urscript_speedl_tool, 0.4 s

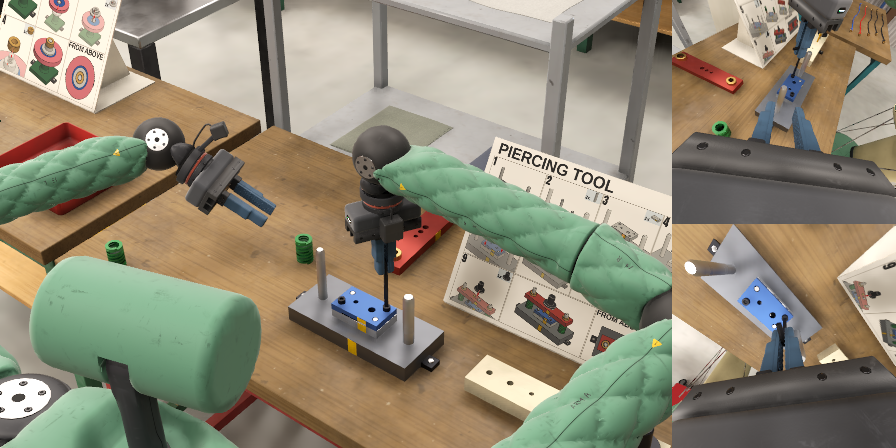R 34 1000 1253, 0 100 0, 94 0 34, 5. L -163 959 1352, 81 50 -30, -34 0 -94, 26. Camera 1149, -3 59 81, 100 4 0

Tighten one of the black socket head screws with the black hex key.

speedl(in_tool([0.002, 0.002, 0.010, 0.00, 0.00, 0.18]), a=5) # right
rq_move(255) # right
speedl(in_tool([0.000, 0.001, 0.000, 0.00, 0.00, 0.00]), a=5) # left
rq_move(195) # left
